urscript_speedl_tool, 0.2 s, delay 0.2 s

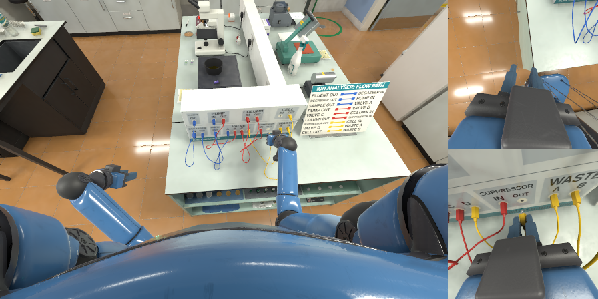R 257 771 532, -6 71 71, 99 -2 10, 14. L -386 644 255, 11 87 49, 97 0 -22, 30. Base. Camera 1669, 0 87 50, 100 0 0

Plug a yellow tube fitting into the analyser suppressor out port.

speedl(in_tool([0.002, -0.001, 0.004, 0.01, 0.01, 0.00]), a=5) # right
rq_move(254) # right
speedl(in_tool([0.000, 0.000, 0.000, 0.00, 0.00, 0.00]), a=5) # left
rq_move(175) # left
set_base([0.000, 0.000, 0.00])
